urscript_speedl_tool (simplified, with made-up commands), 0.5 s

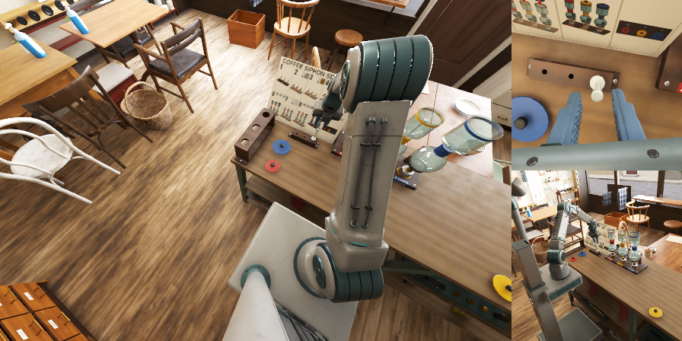R 299 602 547, 6 98 17, 96 -1 -28, 30. Base. Camera 1520, 0 89 45, 100 0 0

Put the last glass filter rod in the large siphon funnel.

speedl(in_tool([-0.018, -0.001, 0.070, 0.00, 0.00, 0.00]), a=5)
rq_move(186)
set_base([0.000, 0.000, 0.000])
